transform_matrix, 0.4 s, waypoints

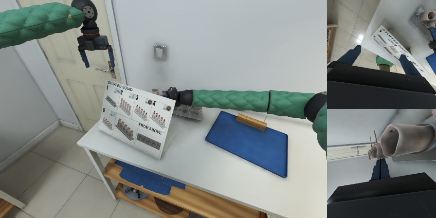R 910 -3 121, 67 61 -42, -15 -45 -88, 1. L 806 300 374, 0 0 -100, 0 -100 0, 110. Base. Camera 152 2 640, 77 0 -63, 0 -100 0
right matrix: 0.732 -0.147 0.665 0.910 -0.649 -0.449 0.615 -0.003 0.208 -0.882 -0.424 0.121; gripper: 0.001
left matrix: 1.000 0.000 -0.002 0.806 0.000 -1.000 0.000 0.300 -0.002 0.000 -1.000 0.374; gripper: 0.110
base: 0.000 0.000 0.000

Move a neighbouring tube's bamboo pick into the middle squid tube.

right matrix: 0.732 -0.146 0.666 0.828 -0.649 -0.448 0.615 0.019 0.208 -0.882 -0.423 0.119; gripper: 0.000
left matrix: 1.000 0.000 -0.001 0.806 0.000 -1.000 0.001 0.300 -0.001 -0.001 -1.000 0.374
